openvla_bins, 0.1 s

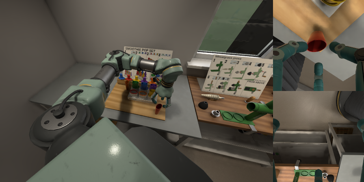R 503 321 157, 0 68 74, -75 -48 45, 142, tips 0 -82 147, 71 41 147, -71 41 147. L 150 67 562, 0 68 74, 52 -63 58, 46, tips 0 31 147, 27 -15 146, -27 -15 147. Base. Head 41 47. Camera 592, 0 -68 -74

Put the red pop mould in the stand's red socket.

128 128 128 128 128 128 255 128 128 128 128 128 128 128 128 128 128 133 134 128 127 127 82 128 128 128 128 128 128 128 128 128 128 128 128 128 128
